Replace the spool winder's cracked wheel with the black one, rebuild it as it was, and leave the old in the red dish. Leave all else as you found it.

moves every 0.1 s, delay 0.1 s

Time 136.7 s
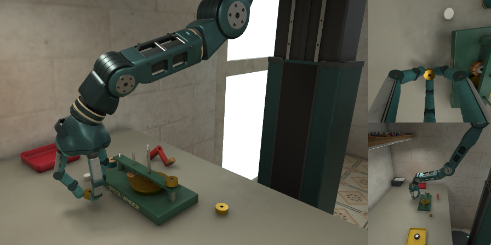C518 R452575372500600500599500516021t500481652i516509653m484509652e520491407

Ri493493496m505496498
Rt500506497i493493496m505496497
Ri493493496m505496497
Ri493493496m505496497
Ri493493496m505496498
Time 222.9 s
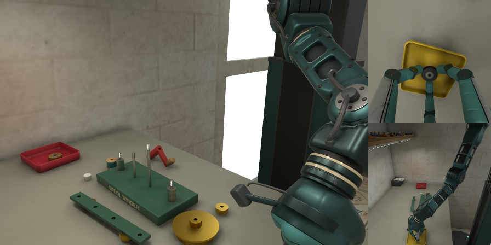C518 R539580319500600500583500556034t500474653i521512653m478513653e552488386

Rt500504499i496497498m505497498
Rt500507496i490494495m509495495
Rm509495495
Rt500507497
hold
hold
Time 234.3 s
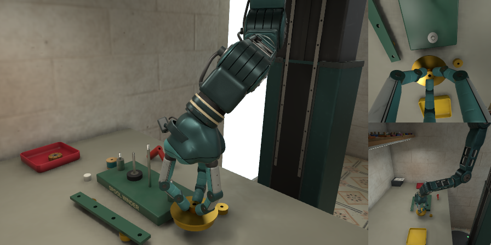C518 R503564355500600500599501512015t500485650i514508650m486508650e546498418

R479464526500511500500
R472462533500515500500
R468462538501517500500
R467464540501517500500
R470471538501516500500
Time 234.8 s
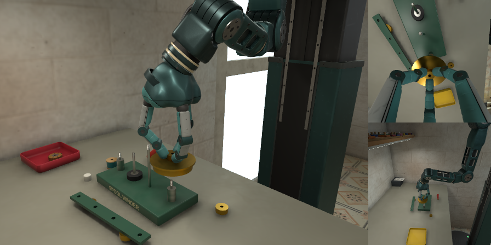C518 R489546372500600500599500487015t500485650i514508650m486508650e546499421

R474481532500515500500
R482496522500510500500
R489506512501506501500
R496507504501502501500
R499502501
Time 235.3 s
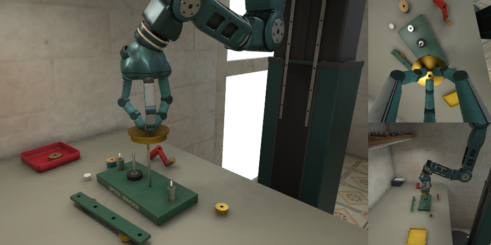C518 R481544382500600500596500471015t500485650i514508650m486508650e545498422

R500499500
hold
hold
R500500500
R500502501
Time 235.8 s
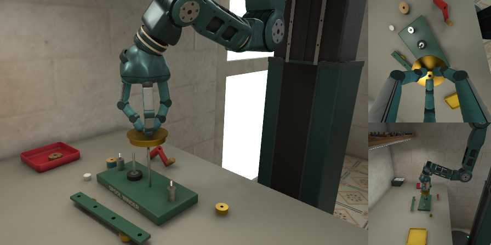C518 R481545382500600500596500471015t500485650i514508650m486508650e545498422

R500504501
R501504501
R501504500
R501504500
R500502500
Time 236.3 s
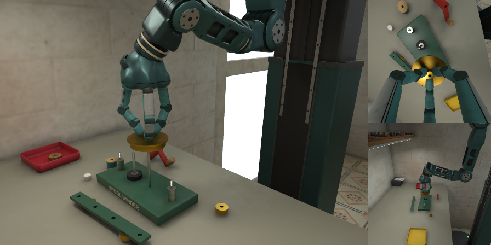C518 R481548382500600500596500471015t500485650i514508650m486508650e545499422

hold
hold
hold
R500506500
R500514500
R501522501
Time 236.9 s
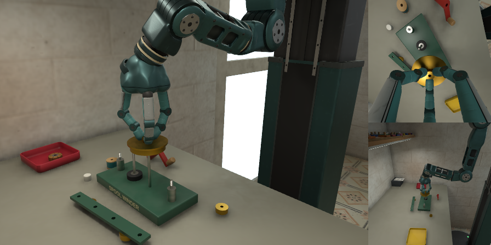C518 R481552382500600500596500471015t500485650i514508650m486508650e546499422

R501524501
R501527501
R500526500
R500526500
R500524500
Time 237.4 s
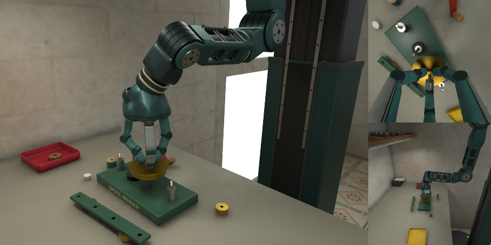C518 R481567382500600501596500471015t500485650i514508650m486508650e545499422

R500519500
R500513500t500516491i478488485m522487485
R500506500t500506497i492496496m508495496
Rt500499500i501500500m499500500
Rt500499500
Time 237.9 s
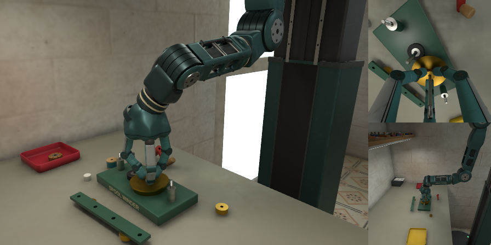C518 R481572382499600500596501471018t500484650i515509651m485509651e544498421

R501499500t500499500i501501500m499501500
Rt500499500m499501500
hold
Rt500499499
hold
hold
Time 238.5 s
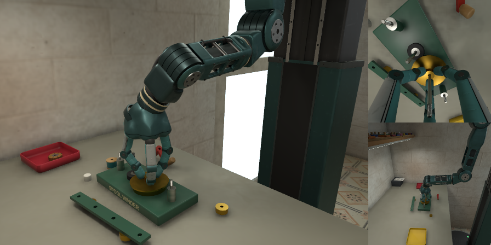C518 R481571382500600500596500471021t500481650i516509651m483510651e545498421

hold
R500491500
R500480501
R500465501t500499501i502501500m499501500
R500455500t500497502i503502501m498501501
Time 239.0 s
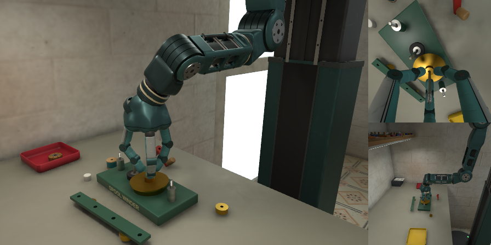C518 R481561382499600500596501471023t500481650i517510651m483510651e546499422

R500450500t500496502i504502501m497502501
R499453499t500494501i505503501m495503501
R495466494500499499500t500490501i509505501m491505501
R489483487500498499500
R481504477500496499500
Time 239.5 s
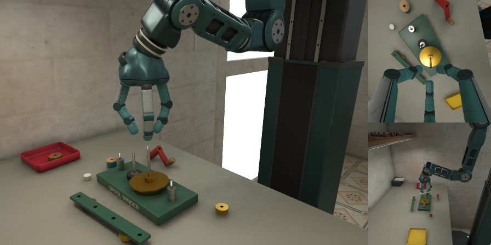C518 R478545379500600500596500473044t500470652i526515652m474515653e543498420

R475520470500494500500t500498500
R472532465500494500500t500499500
R471537464500494500500
R474541467500495501500
R479541473499495501500
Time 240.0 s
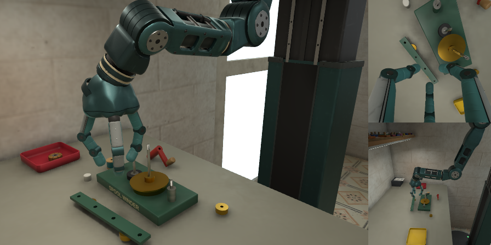C518 R465562362501600501599500483046t500468652i527516652m473516653e529493406

R487535483
R493525492499498501500
R498513498
hold
R501500500
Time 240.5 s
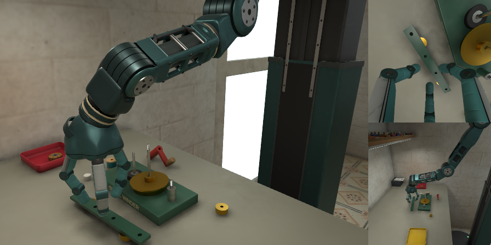C518 R462571358500600500599500486047t500468652i527516652m473516653e523490400

hold
hold
hold
R500509500
R500517500
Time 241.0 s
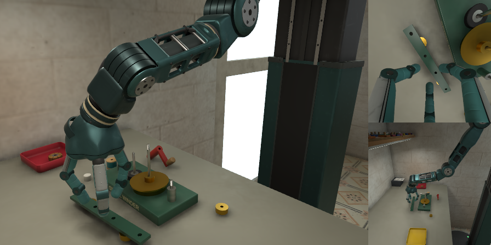C518 R462573358500600500599500486047t500468652i527516652m473516653e523490399

R500521499
R500520499
R500513499
R500505500
hold
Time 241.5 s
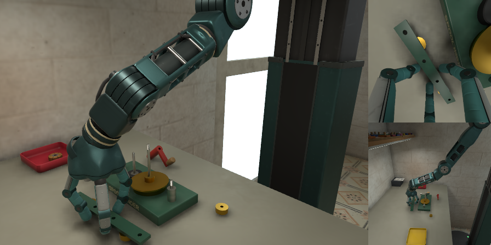C518 R462580358500600500599500486047t500468652i527516652m473516653e519486395

Rt500503500i498499500m503498500
Rt500505500i496498500m505497500
hold
Rt500505500i496498500m505497500
Rt500505500i496497500m504498500
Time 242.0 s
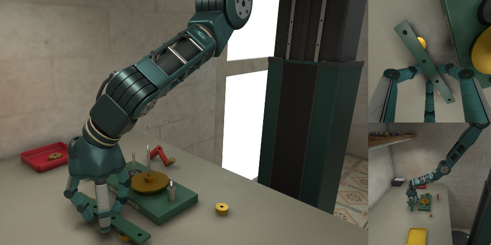C518 R462580358500600500599500486037t500474652i524514652m478513653e519487395

Rt500501499i498499499m502499499
Rt500503498i494497497m505497497
Rt500506497i490494495m509495495
Rt500505499i492495497m508496497
Rt500504499
hold
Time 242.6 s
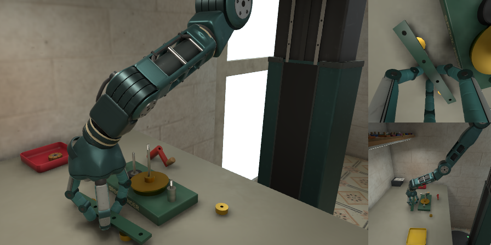C518 R462580358500600500599500486029t500478651i523513652m482510651e519487395

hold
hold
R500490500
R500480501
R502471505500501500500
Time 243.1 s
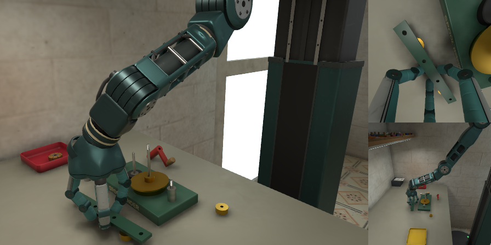C518 R462577358500600500599500486029t500478651i523513652m483510651e521488398

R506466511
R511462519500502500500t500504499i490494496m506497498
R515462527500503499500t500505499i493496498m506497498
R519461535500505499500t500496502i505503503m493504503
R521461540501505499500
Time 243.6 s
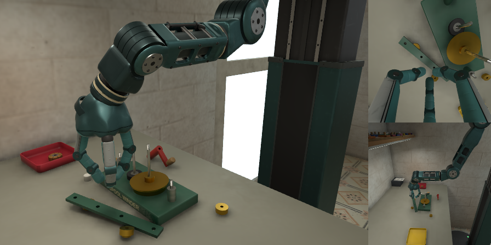C518 R468557369500600499598500481013t500483650i512507649m489506649e533496411

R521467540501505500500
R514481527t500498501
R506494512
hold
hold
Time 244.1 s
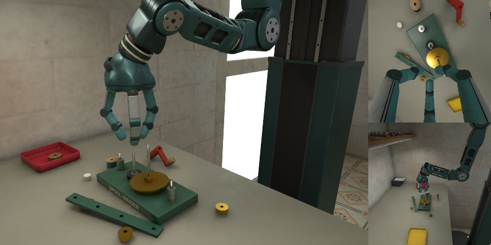C518 R474548380499600500597501477029t500477652i519511652m480511652e541498419

R497500494500498500500t500497500i503502500m497502500
R495500489500495500500t500492500i507504500m493504500
R491507482500491500500
R489516478500488499500
R490518479500489500500
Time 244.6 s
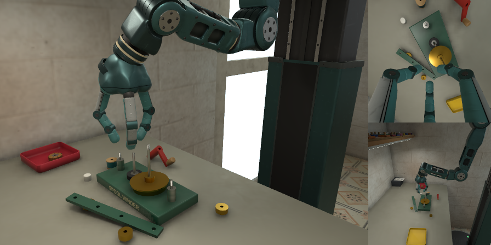C518 R471551374500600500599500488044t500470652i526515652m474515652e537497415

R492515484500492500500
R492517484500492500500
R490523481499490500500
R490529479499490501500
R491533482499491501500
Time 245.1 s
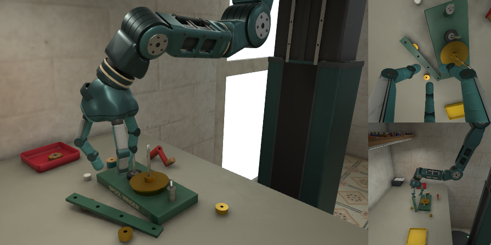C518 R466562364500600500600500505045t500469652i526515652m473515652e531495409

R494530489500494500500
R498524496
R500513500
hold
hold
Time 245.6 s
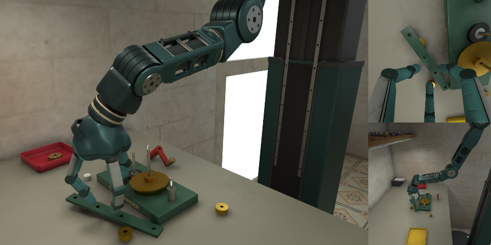C518 R464572361501600501599499510045t500469652i526515652m473515652e527493405

hold
hold
R500506498501500504500
R501512497502500507500
R502515498503500507500
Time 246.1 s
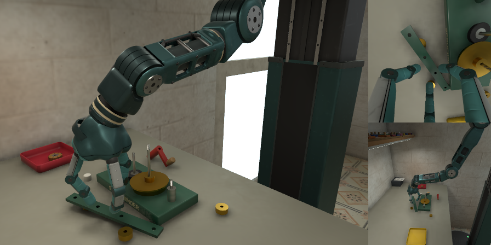C518 R464574361497600501599503510045t500469652i526515652m473515652e528493405

R501514499502500504500
R500514500501500502500
R500512500
R500507500
hold
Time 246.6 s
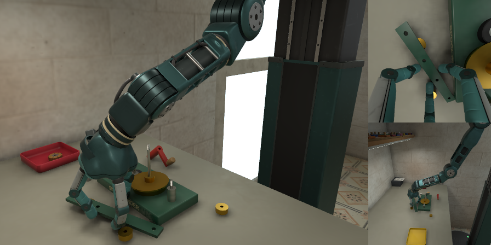C518 R464581360492600504599508510045t500469652i526515652m473515652e526492402

hold
Rt500503500i498499500m502499500
Rt500505500i496498500m504498500
hold
Rt500505500i496498500m504498500
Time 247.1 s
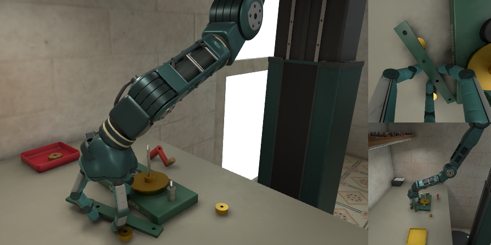C518 R465581361492600504599508510038t500473652i524514652m476514652e526492402

Rt500504500i496498500m504498500
Rt500501500i498499500m501499500
Rt500503498i494497497m504497498
Rt500506497i490494495m508495496
Rt500508497i489494495m509495496
hold
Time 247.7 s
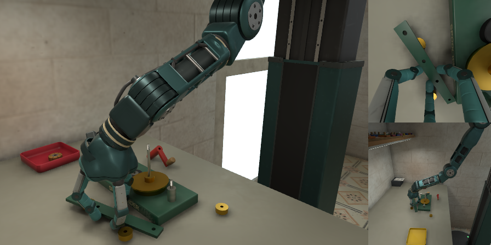C518 R465581361492600504599508510031t500477651i522513652m480511651e526492402

Rm507496497
Rt500505498m507496497
Ri489493495
Ri488493495
R499497500t500505498
R499494499
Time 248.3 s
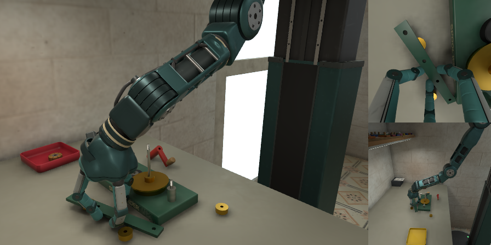C518 R465581361492600504599508510028t500479651i522513652m482510650e526492402

R499491499
R499491499
R499494499
R500497500
hold
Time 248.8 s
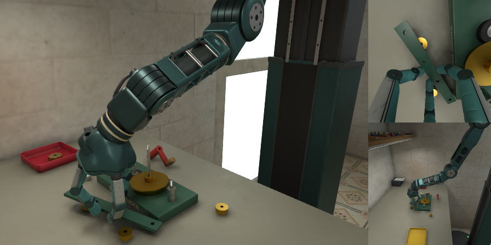C518 R464578360492600504599508510028t500480651i522513652m483510650e527492403

R500499500
hold
hold
R499497500499503498500
R498495499497505496500
R497494499497507494500
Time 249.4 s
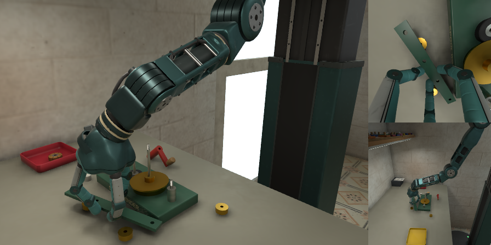C518 R464577360494600502600506506028t500480651i522513652m483510650e527492403

R498495499498507494500
hold
R500499500499502499500
hold
R500499500500500500500
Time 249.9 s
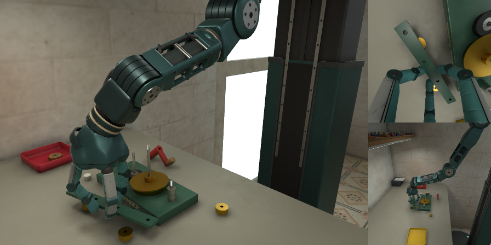C518 R463576360500600500600500499028t500480651i522513652m483510650e525491402

hold
R500499500
hold
hold
R501491502
R502483503500501500500
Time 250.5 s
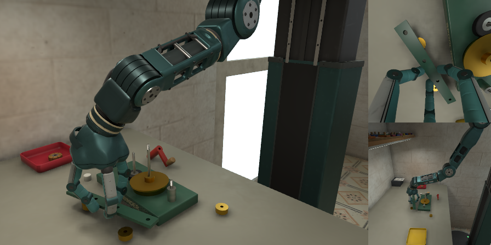C518 R463573360500600500600500500028t500480651i522513652m483510650e525491402

R503477506501502499500
R505476510501503499500
R507473515501505498500
R510472519502506498500
R511472521503506498500
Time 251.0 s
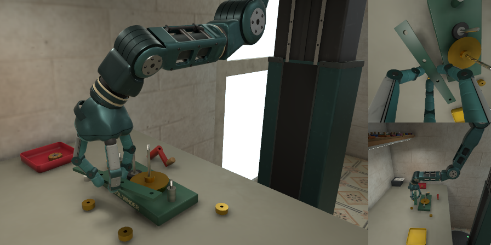C518 R466562366502600501600498493028t500480651i523513652m483510650e531495408

R512474522503507498500
R512474523503508497500
R512475525504508497500
R512479526504508497500
R512485525504507498500
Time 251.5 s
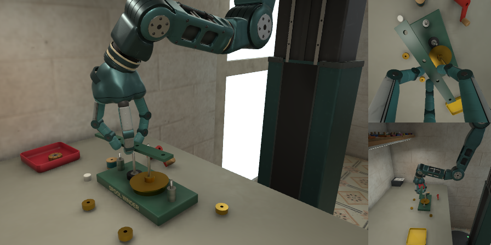C518 R473548380507600507597495478028t500480651i523513652m483510650e536497414

R510496519503506498500
R506506512502504499500
R502508505
hold
hold
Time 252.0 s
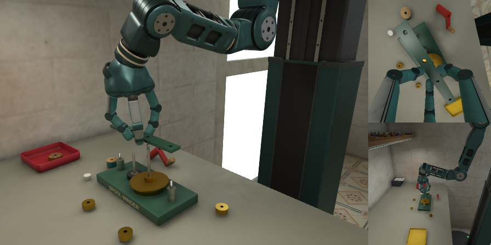C518 R476550384508599509596494474028t500480651i523513652m483510650e538497417

hold
hold
R501501499502500499500
R500503499503500498500
R500505499
R500506500
